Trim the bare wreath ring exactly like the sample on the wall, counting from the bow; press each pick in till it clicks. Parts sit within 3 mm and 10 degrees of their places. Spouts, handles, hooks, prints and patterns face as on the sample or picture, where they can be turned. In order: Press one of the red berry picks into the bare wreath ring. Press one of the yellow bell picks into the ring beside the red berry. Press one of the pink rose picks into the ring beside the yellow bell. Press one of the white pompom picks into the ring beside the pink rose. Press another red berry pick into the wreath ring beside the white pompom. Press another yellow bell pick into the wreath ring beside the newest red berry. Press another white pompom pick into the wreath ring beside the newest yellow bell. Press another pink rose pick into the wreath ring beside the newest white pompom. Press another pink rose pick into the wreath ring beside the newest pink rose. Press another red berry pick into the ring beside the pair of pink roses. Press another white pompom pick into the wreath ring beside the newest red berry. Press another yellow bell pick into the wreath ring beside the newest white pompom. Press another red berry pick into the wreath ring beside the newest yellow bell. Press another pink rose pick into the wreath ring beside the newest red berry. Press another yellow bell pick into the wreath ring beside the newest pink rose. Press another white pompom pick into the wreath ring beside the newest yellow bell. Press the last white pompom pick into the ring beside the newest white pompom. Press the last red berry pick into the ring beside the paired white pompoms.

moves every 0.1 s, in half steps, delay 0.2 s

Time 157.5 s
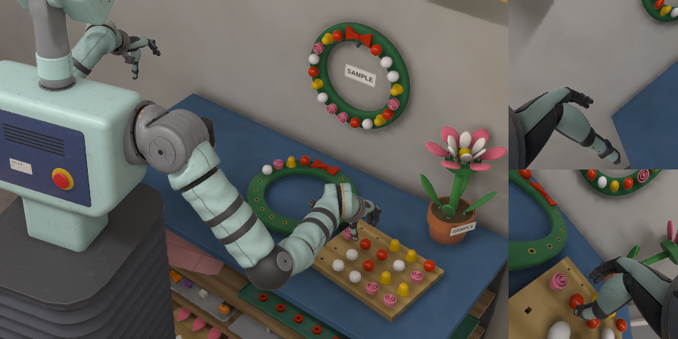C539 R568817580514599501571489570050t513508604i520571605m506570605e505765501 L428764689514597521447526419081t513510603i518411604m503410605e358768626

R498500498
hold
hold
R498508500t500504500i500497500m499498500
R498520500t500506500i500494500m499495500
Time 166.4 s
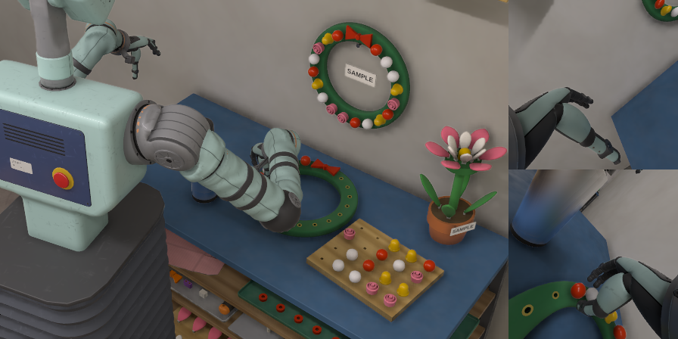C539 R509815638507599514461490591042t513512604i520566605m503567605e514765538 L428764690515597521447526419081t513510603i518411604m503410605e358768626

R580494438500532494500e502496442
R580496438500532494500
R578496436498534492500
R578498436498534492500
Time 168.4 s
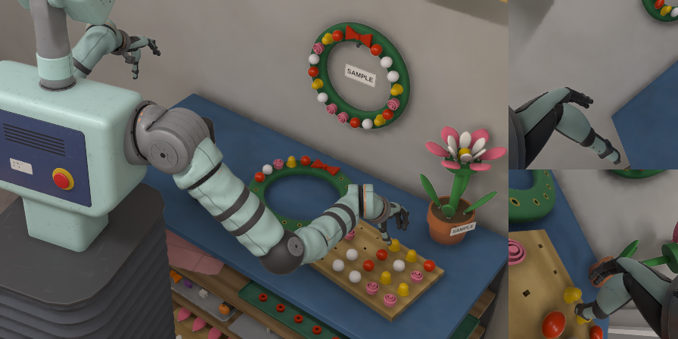C539 R586818579531594488564489576046t513510604i520568605m505568605e511764511 L428764690514597521447526419081t513510603i518411604m503410605e358768626

hold
hold
R498508500t500503500i500498500m501499500
R498520500t500506500i500495500m501496500
R498522500m500495500
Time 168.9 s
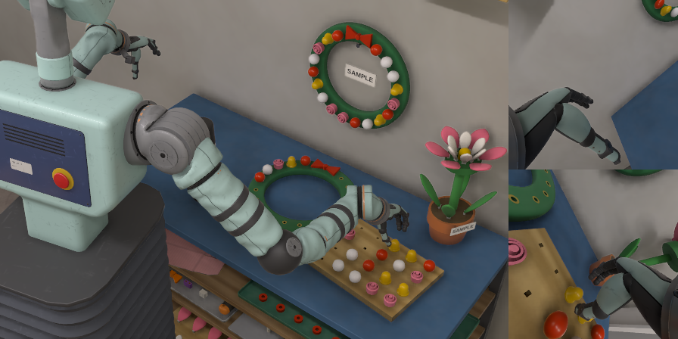C539 R586819579531594488564489576046t513510604i520568605m505568605e511765512 L428764690514597521447526419081t513510603i518411604m503410605e358768626

R498520498t500505500i500495500
R498512498t500504500i500496500m500496500
R498504500i500496500m500496500
R498500500t500503500i500496500m500496500
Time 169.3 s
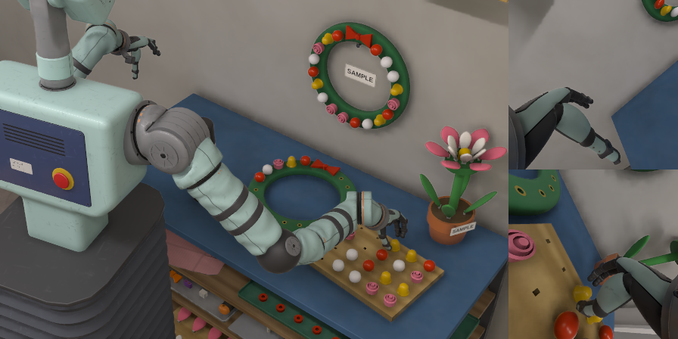C539 R586824579531594488564489576035t513516604i520562605m505563605e511766513 L428764690514597521447526419081t513510603i518411604m503410605e358768627

Rt500503500i500496500m500496500
Rt500503500i500496500m500496500
Rt500504500i500496500m500496500
Ri500496500m500496500
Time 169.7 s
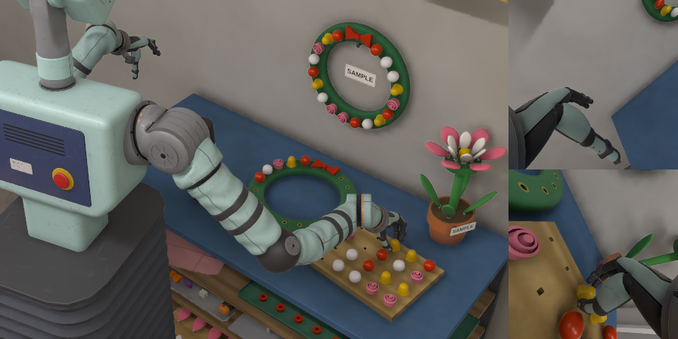C539 R586825579531594488564489576025t513519604i520557605m505558605e511766514 L428764690514597521447526419081t513510603i518411604m503410605e358768626

Rt500504500i500496500m500496500
R498492498i500496500m500496500
R498488498t499500500i501500500m500501500
R498478498t500508498i500497499m500497499
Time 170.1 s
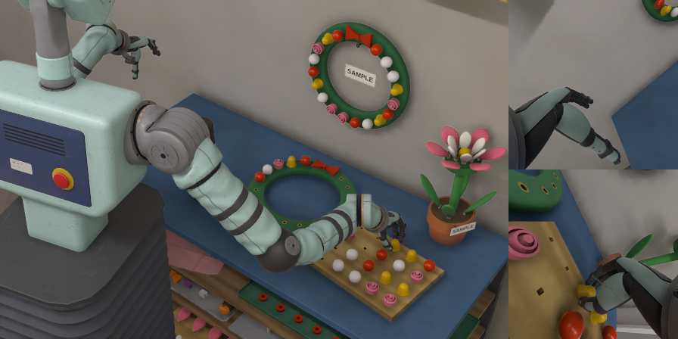C539 R586825579531594488564489576020t513522604i520553605m505554605e511766514 L428764690514597521447526419081t513510603i518411604m503410605e358768626

R496464500500498500500t501517495i499493498m500493497
R494446506500488500500t503522493i498490497m500490496
R488430516500478500500
R477422533500470500500t502520493i498489496m499489495
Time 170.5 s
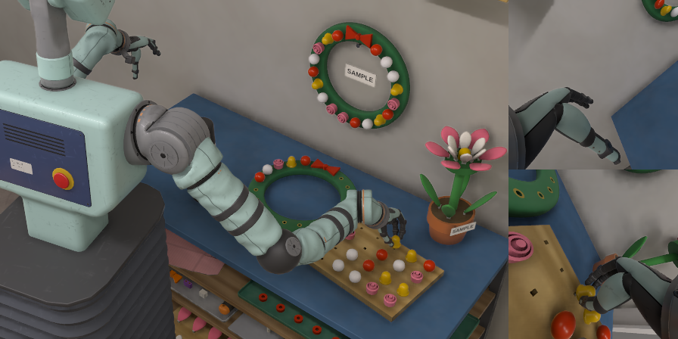C539 R586819579531594488563489577016t513524604i520553605m505554605e512763510 L428764690514597521447526419081t513510603i518411604m503410605e358768626

R467418549500466500500
R460420559500464500500
R454426565500464500500
R448434567502464500500
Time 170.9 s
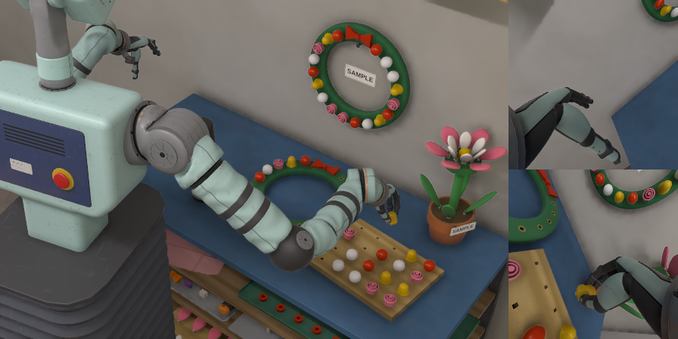C539 R581803588533594495543489589015t513525604i520552605m505553605e519754507 L428764689514597521447526419081t513510603i518411604m503410605e358768626

R444442568502464502500
R436450568500466502500
R430458568500466500500
R422468566500464500500e511498536
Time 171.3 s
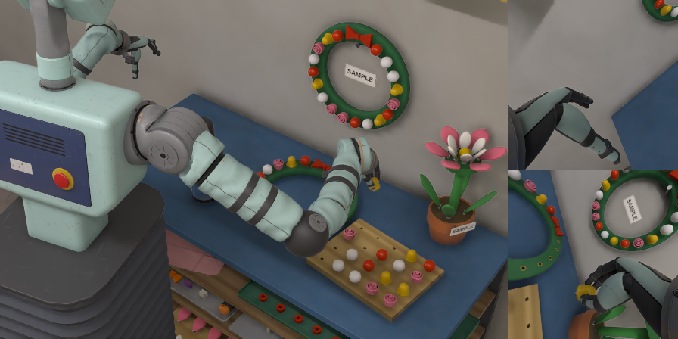C539 R569790603533594504518489598015t513525604i520552605m505553605e525748511 L428764690514597521447526419081t513510603i518411604m503410605e358768626

R418478562502464500500e505506536
R412490556502464502500e503508536
R407500551500464502500e499512536
R407512545500464500500
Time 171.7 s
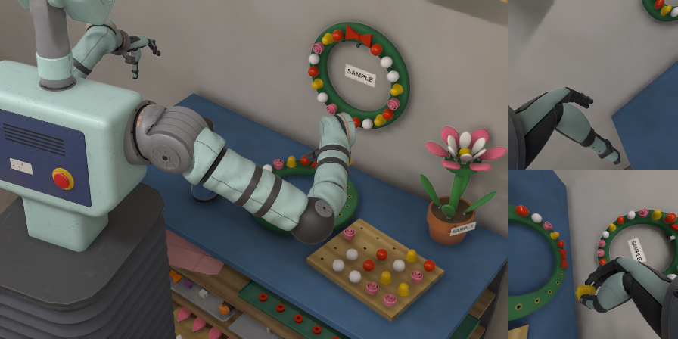C539 R552785617532594513492489599015t513525604i520552605m505553605e527748518 L428764690514597521447526419081t513510603i518411604m503410605e358768626

R407524537500466500500
R407534531500466502500
R407540525502464502500
R412550518502464500500
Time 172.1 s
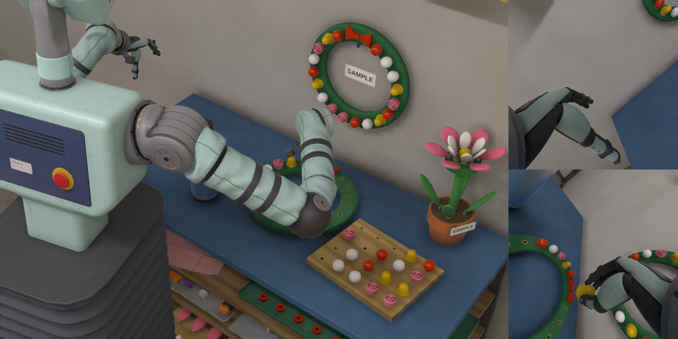C539 R532789627527594520466490593015t513525604i520552605m505553605e525753525 L428764690514597521447526419081t513510603i518411604m503410605e358768626

R416556512500466500500e475534523
R420562508500466500500
R426564506500466500500
R442558504500468500500
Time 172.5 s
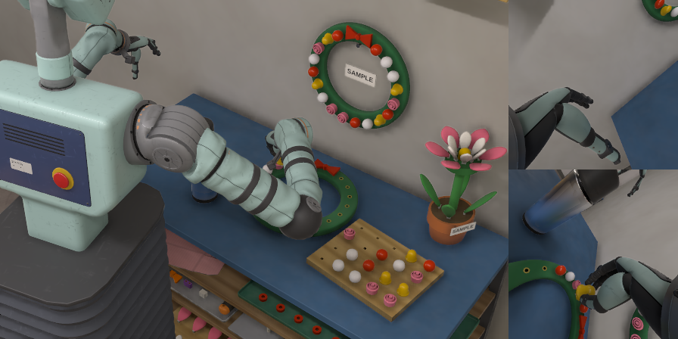C539 R513802631520594527442489581015t513525604i520552605m505553605e520760530 L428764690514597521447526419081t513510603i518411604m503410605e358768626

R460550501500474500500
R480534499500484502500
R494520498500492500500
R498508498
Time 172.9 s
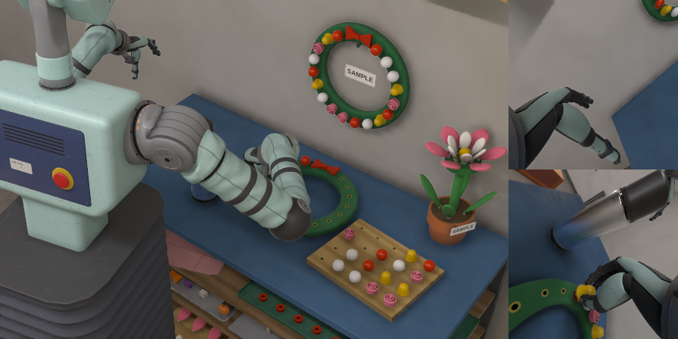C539 R502815632514594531426489567015t513525604i520552605m505553605e516763533 L428764690514597521447526419081t513510603i518411604m503410605e358768626

hold
hold
hold
hold
hold
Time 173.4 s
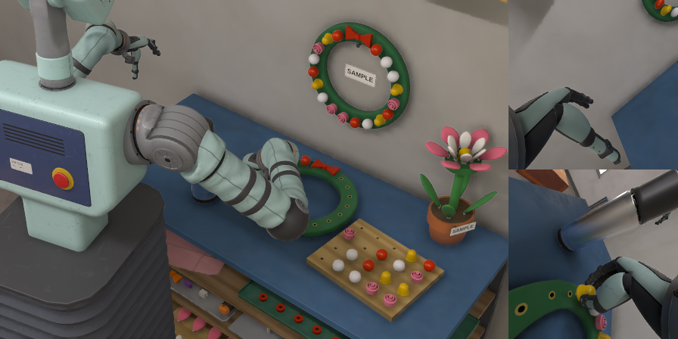C539 R502817632514594531425489565015t513525604i520552605m505553605e516763534 L428764690515597521447526419081t513510603i518411604m503410605e358768626

R496502498
R494508496
R496510496
R498508498
R500506502
R500506504
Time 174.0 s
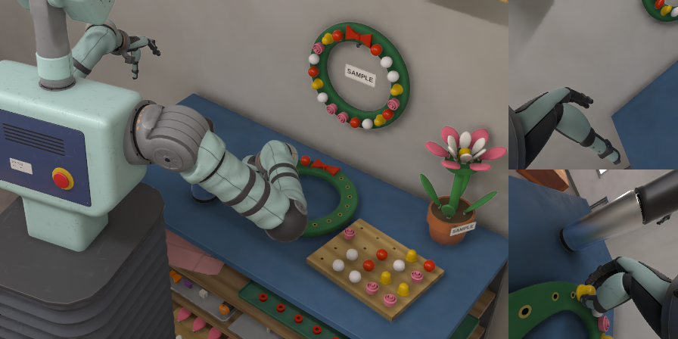C539 R501819632514594531425489565015t513525604i520552605m505553605e515764534 L428764690515597521447526419081t513510603i518411604m503410605e358768626

R498508500
R498508498
R498504498
hold
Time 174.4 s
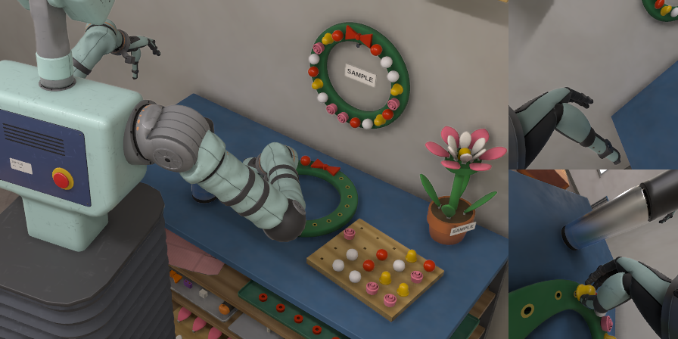C539 R501821632514594531425489565015t513525604i520552605m504553605e514765534 L428764690515597521447526419081t513510603i518411604m503410605e358768626

hold
Rt501524491i498486495m500488495
R498502500t504536481i497480491m500482491
R498506500t504538479i497479490m500481490
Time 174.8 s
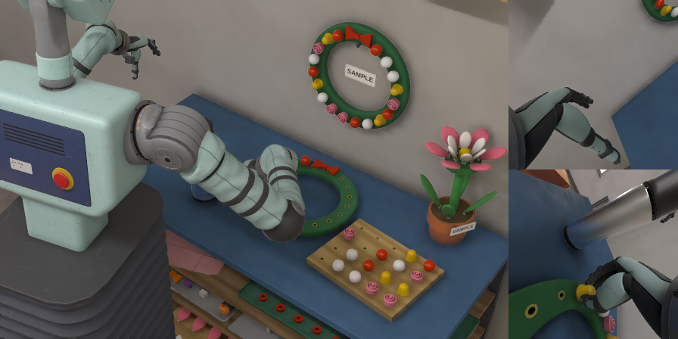C539 R501822632514594531425489565015t513525604i520552605m504553605e514765534 L428764690515597521447526419081t513510603i518411604m503410605e358768626

R498508498t505539478i496479490m499479489
R498508498t507538478
R500508500
R498512498
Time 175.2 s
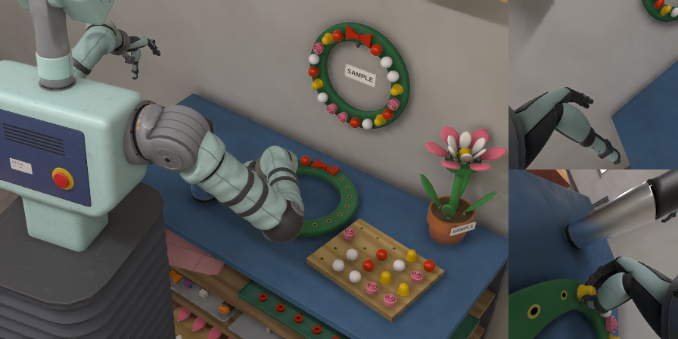C539 R501824632514594531425489565014t511526604i518551605m503552605e513766535 L428764689515597521447526419081t513510603i518411604m503410605e358768626

R498516498
R498520498
R500498500500500500500
R498498500498500500500
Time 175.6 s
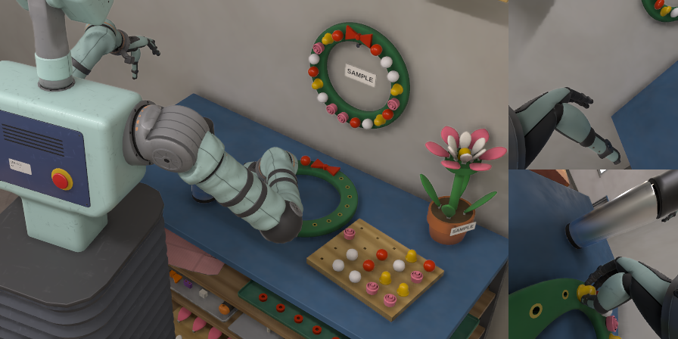C539 R501824632514594532425488565014t511525604i520551605m504552605e513766535 L427764689515597522447526420081t513510603i518411604m503410605e358768626

R498500500
hold
hold
hold
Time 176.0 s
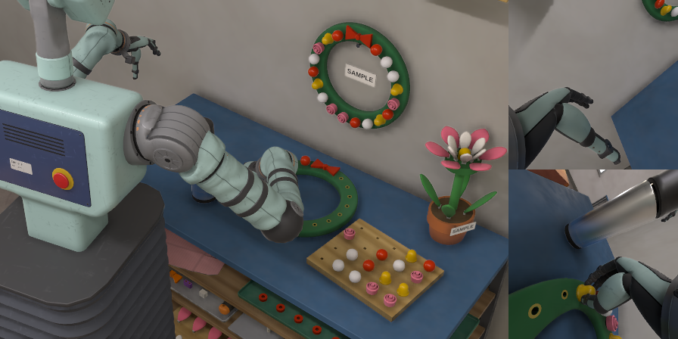C539 R501824632513594531425489566013t511525604i520551605m504552605e513766535 L428764690514597521447526419081t513510603i518411604m503410605e358768627

R498498498500498500500t504529487i498485494m500485493
Rt501509498i499496499m500495499
R498496498t500499500i500501500m500501500
R498492498t500499500i499502500m500501500
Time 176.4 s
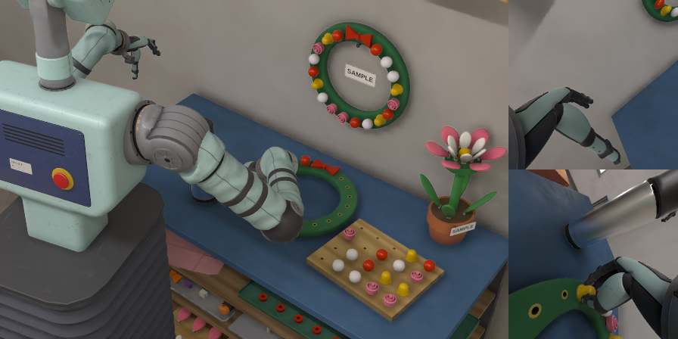C539 R501824632513594531425489565014t511525604i521551605m504552605e513766535 L428764690514597521447526419081t513510603i518411604m503410605e358768626

R498480498t500499499m500502499
R500466496500502500500t500499499i500502499m500502499
R513456482498510502500t500494500i500506500m500506500
R531454465496518504500t501490500i500512500m501511500
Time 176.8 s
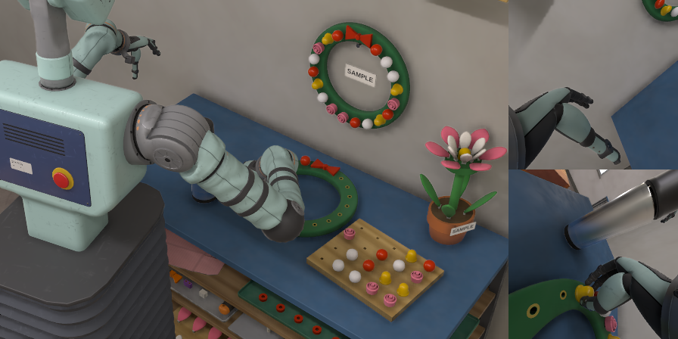C539 R501821632513594531425489565018t511523604i520553605m504554605e515764534 L428764690514597521447526419081t513510603i518411604m503410605e358768626

R550466445496524506500t501486501i500516501m501515500
R564480428498526508500
R570488420498528508500
R572494420496528506500e506472428
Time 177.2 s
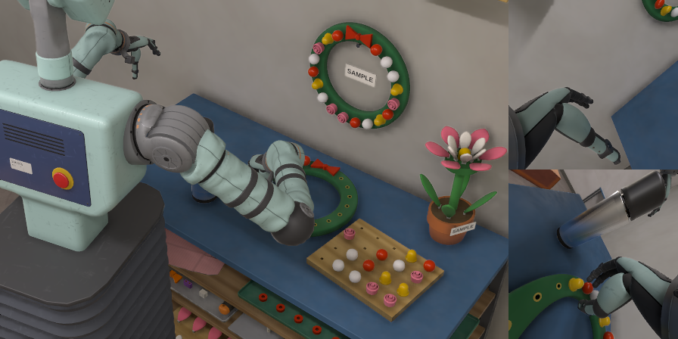C539 R510813623514595527436488576042t512512604i520566605m505567605e520758521 L428764690515597521447526419081t513510603i518411604m503410605e358768626

R574496422496526506500e502472434
R572498422496526508500m501500500
R572498422496528508500
R572498420496528506500
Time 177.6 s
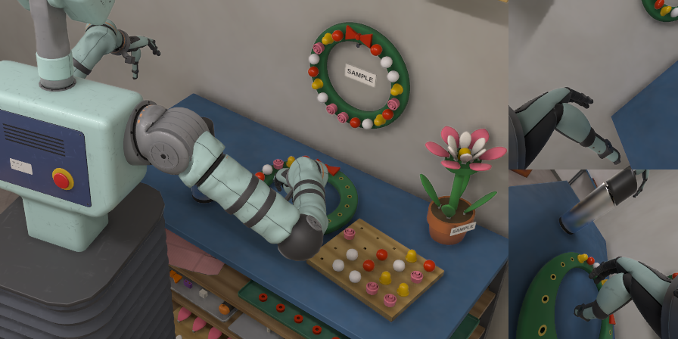C539 R528812603513597521456486589050t512508604i520570605m505571605e521751506 L428764690515597521447526419081t513510603i518411604m503410605e358768627

R572498420496526506500
R572500422496526506500
R572504422496526506500
R570508424496526504500
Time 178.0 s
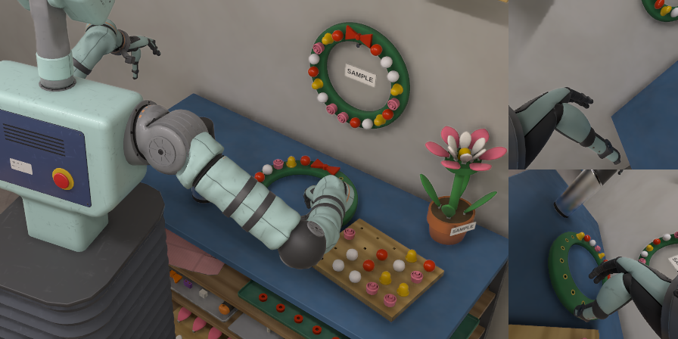C539 R543812587512598517474487596051t512508604i520570605m506571605e520745495 L428764689515597521447526419081t513510603i518411604m503410605e358768627

R556514436498524504500
R541518453498522504500
R523518473498516502500
R510514490498510500500
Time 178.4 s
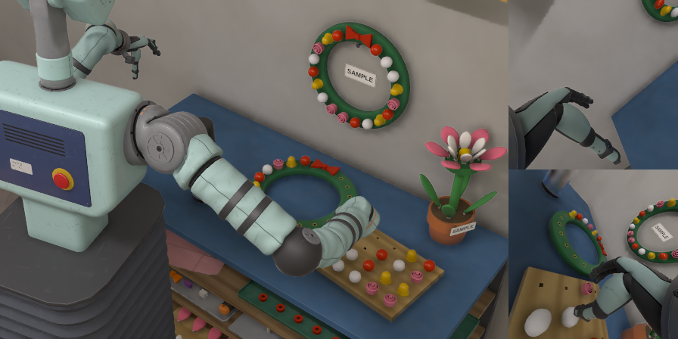C539 R557816572510599513493488599051t512508604i520570605m506571605e517745490 L428764689515597521447526419081t513510603i518411604m503410605e358768627

R502506496498504500500
hold
hold
hold
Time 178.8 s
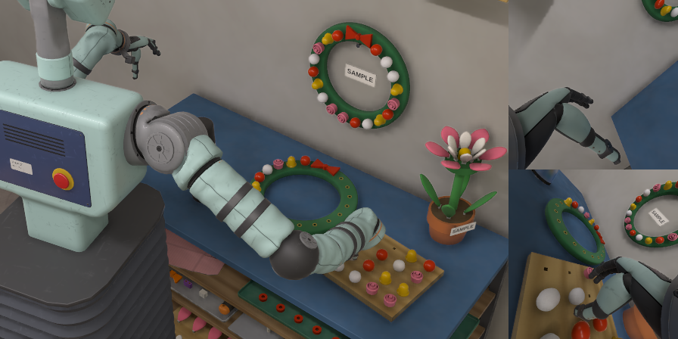C539 R559818570510599511499489599051t512508604i520570605m506571605e517746491 L428764690514597521447526419081t513510603i518411604m503410605e358768627

hold
R498510500t501505500i500495500m500495500
R498522500
R498524498t500505500i500495500m500495500
R498518498t500505500i500495500m500495500
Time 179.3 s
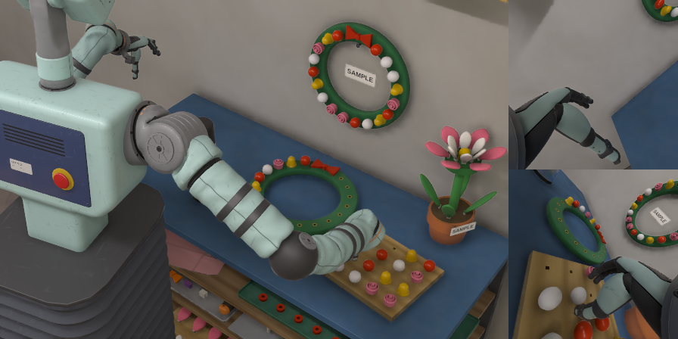C539 R559822570510599511499489599043t513511604i520566605m506567605e516748492 L428764690514597521447526419081t513510603i518411604m503410605e358768627

R498512498t500504500i500495500m500495500
R498506500t500504500i500495500m500495500
Rt500504500i500494500m500495500
Rt500504500i500494500m500495500
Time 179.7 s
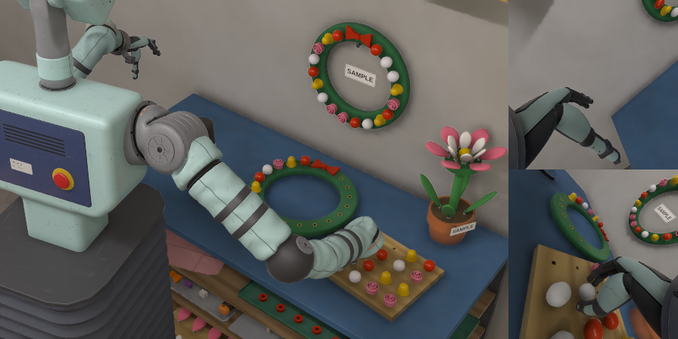C539 R559825570510599511499489599034t513515604i520561605m506562605e515751493 L428764690514597521447526419081t513510603i518411604m503410605e358768627

Rt500504500i500494500m500495500
Rt500504500i500494500m500495500
Rt500501500i500496500m500495500
Rt500499500i500499500m500495500
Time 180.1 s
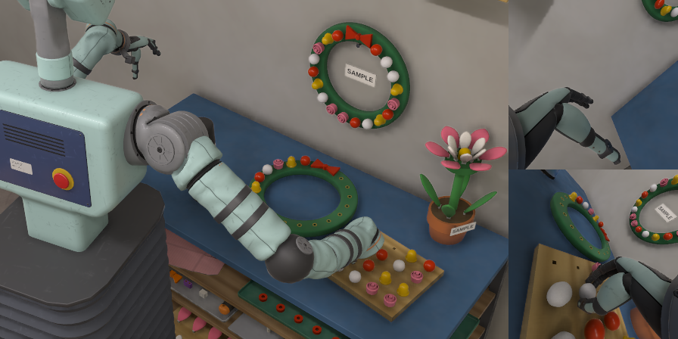C539 R559825570510599511499489599024t513519605i520555606m506556605e515751493 L428764690514597521447526419081t513510603i518411604m503410605e358768627

R498494498t500505499i499496499m500498499
R498490498t501515497i498492498m499496498
R498478498t502519495i498491497m499495497
R498466500m499494497
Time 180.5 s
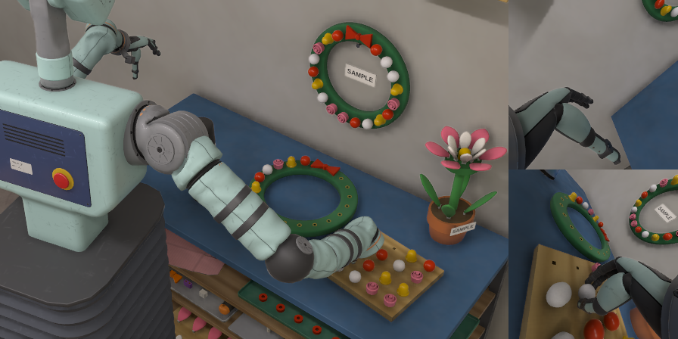C539 R559825570510599511499489599022t513519604i520554606m506554605e515750493 L428764690514597521447526419081t513510603i518411604m503410605e358768627

R494452510500490500500i499490497m500493498
R491442526500480500500t501515496m500493498
R483450552500474500500i499490497
R474462577500472500500
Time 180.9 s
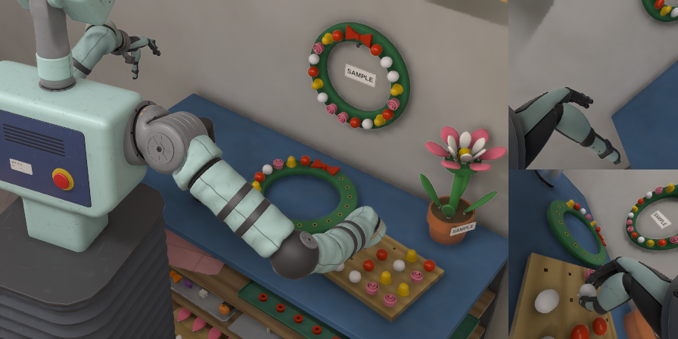C539 R558814574509599512489489599018t513522604i520552605m505553605e518745492 L428764689514597521447526419081t513510603i518411604m503410605e358768627

R466474587500472500500
R458482587500470500500t501517495i498490497m500493497
R450490585500470500500t502518495m500492497
R444492580502470500500t502520494i498489496m500491496
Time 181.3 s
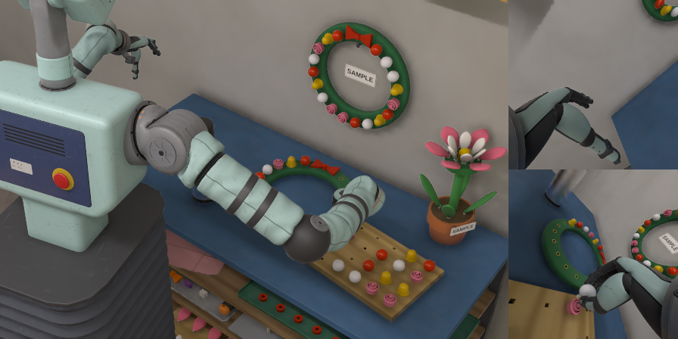C539 R551810591506599513470489595017t513523604i520552605m505552605e524746504 L428764690514597521447526419081t513510603i518411604m503410605e358768627

R436494574502470500500t502520493
R430496568500470500500t502521493i498487496m499490496
R424496560500470500500
R417496554500472502500
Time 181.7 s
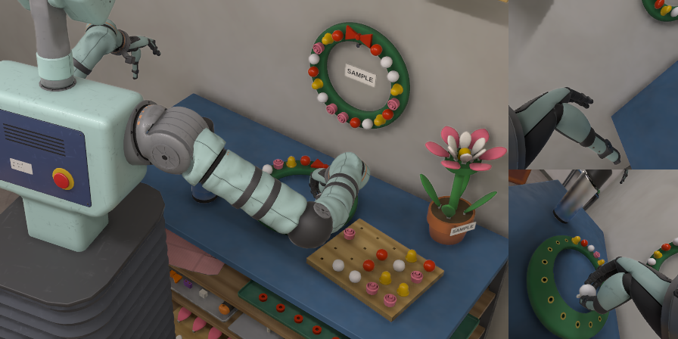C539 R538810608503599514449489585015t513524604i520551605m506552605e525750517 L428764690514597521447526419081t513510603i518411604m503410605e358768626

R413498546500472502500
R411500538500470500500
R407504531500470500500
R409510525500472500500
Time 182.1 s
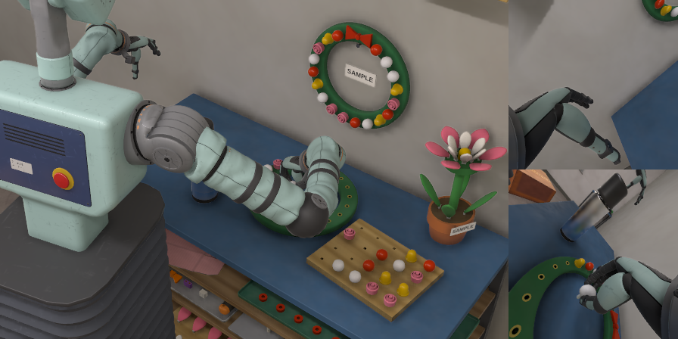C539 R519810618500599514431489572015t512523604i520551606m505552605e524754527 L428764690514597521447526419081t513510603i518411604m503410605e358768626

R426516516502474500500
R446522509502478500500
R470522505500486500500
R490516500
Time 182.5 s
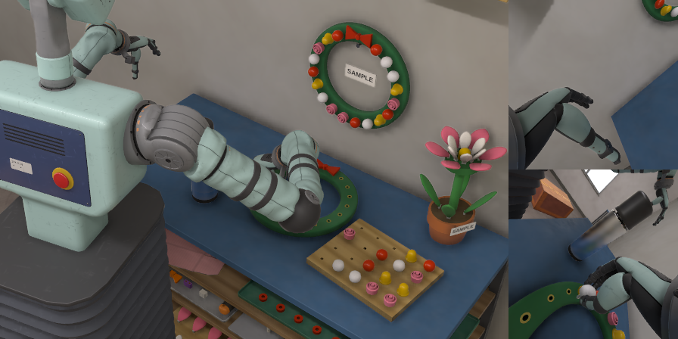C539 R502815623497599515418489556015t512523604i520551606m505552605e521758534 L428764690514597521447526419081t513510603i518411604m503410605e358768626

R498506498500498500500
hold
hold
hold
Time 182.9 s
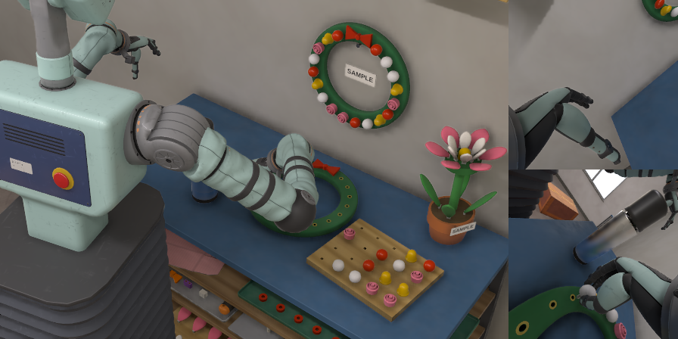C539 R502817623497599514417489555015t512523604i520551606m505552605e520760536 L428764690515597521447526419081t513510603i518411604m503410605e358768626

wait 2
R496502496
R496506496
R496508496
R498508498
R498508502
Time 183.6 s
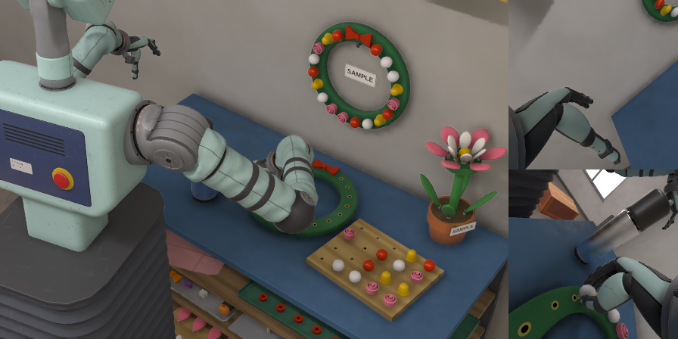C539 R501819622497599514417489555015t512523604i520551606m505552605e519760535 L428764690514597521447526419081t513510603i518411604m503410605e358768626

R496506502
R496506500
R498508498
R500504498
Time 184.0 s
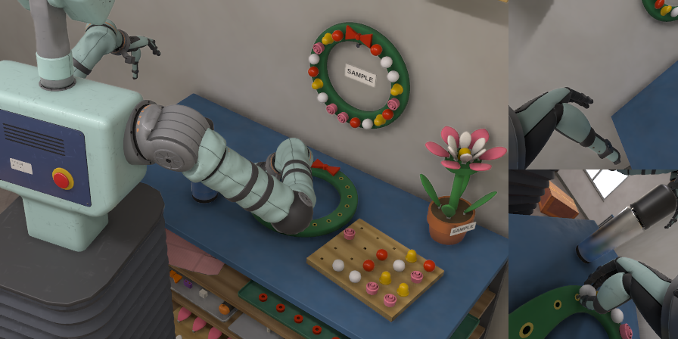C539 R501821623497599514417489555015t512523604i520551606m505552605e518761536 L428764690514597521447526419081t513510603i518411604m503410605e358768626

hold
hold
Rt502525491i497486494m500488495
R498502498t505537481i496479490m499482491
R498506498t505539479i496478489m499481490
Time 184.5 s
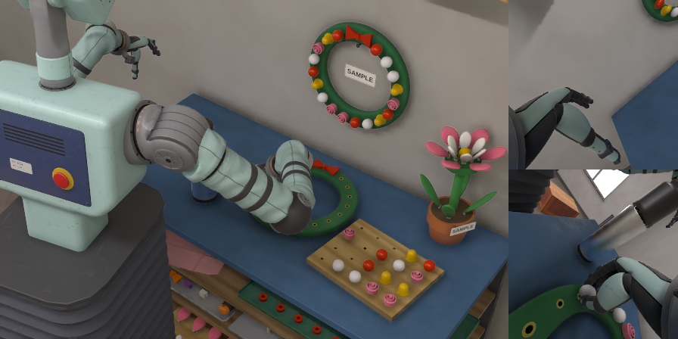C539 R501822623497599514417489555015t512523604i520551606m505552605e518762536 L428764690515597521447526419081t513510603i518411604m503410605e358768626

R500508498t506540478i496477489m498480489
R500510498
R498510500t507538479
R498512500
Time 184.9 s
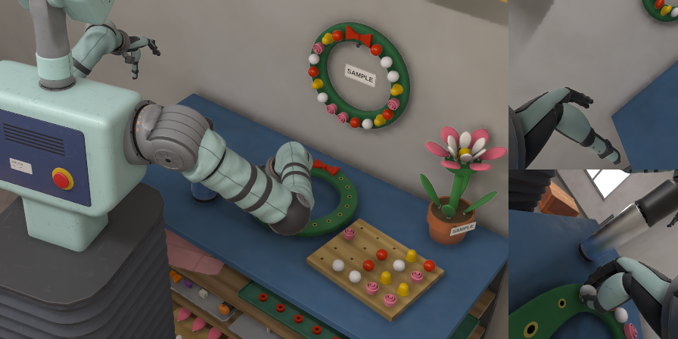C539 R501823623497599514417489555012t511526604i520550605m505551605e517762537 L428764690515597521447526419081t513510603i518411604m503410605e358768626

R498514498
R498516498
R498522498
R500498500
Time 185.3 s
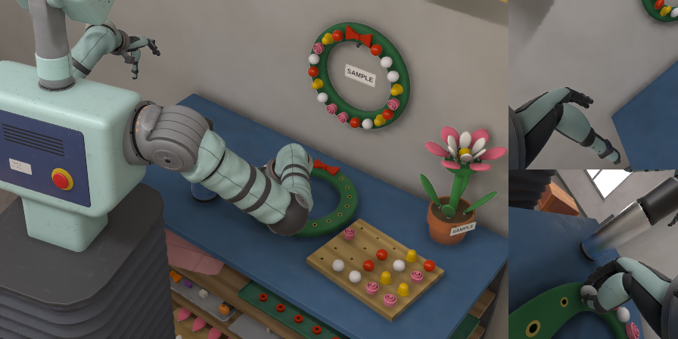C539 R501824623497599515417489555012t511525604i520549605m504550604e516763537 L427764689515597522447526420081t513510603i518411604m503410605e358768626

hold
hold
R498500498
hold
